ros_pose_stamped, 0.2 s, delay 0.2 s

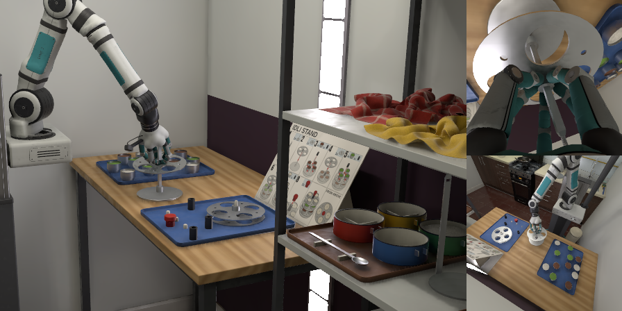R 458 -131 133, 33 35 -87, 59 64 48, 23, tips 0 -15 143, 17 -4 146, 13 18 148, -13 18 148, -17 -5 146. Base. Camera -348 -2233 707, 45 86 -24, 89 -46 2
pose: {position: {x: 0.4585, y: -0.1309, z: 0.1330}, orientation: {x: 0.352, y: 0.902, z: 0.232, w: 0.093}}
gripper: {position: 0.0231}
thumb: {thumb_x: 0.0000, thumb_y: -0.0147, thumb_z: 0.1434}
index: {index_x: 0.0174, index_y: -0.0043, index_z: 0.1458}
middle: {middle_x: 0.0134, middle_y: 0.0176, middle_z: 0.1483}
ring: {ring_x: -0.0125, ring_y: 0.0179, ring_z: 0.1481}
little: {little_x: -0.0173, little_y: -0.0049, little_z: 0.1460}
base: {forward: 0.0000, left: 0.0000, turn_left: 0.000}

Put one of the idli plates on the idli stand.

pose: {position: {x: 0.4595, y: -0.1302, z: 0.0759}, orientation: {x: 0.351, y: 0.897, z: 0.247, w: 0.100}}
gripper: {position: 0.0069}
thumb: {thumb_x: 0.0000, thumb_y: -0.0148, thumb_z: 0.1442}
index: {index_x: 0.0107, index_y: -0.0033, index_z: 0.1429}
middle: {middle_x: 0.0062, middle_y: 0.0098, middle_z: 0.1434}
ring: {ring_x: -0.0066, ring_y: 0.0102, ring_z: 0.1435}
little: {little_x: -0.0110, little_y: -0.0038, little_z: 0.1428}
base: {forward: 0.0001, left: -0.0002, turn_left: 0.000}
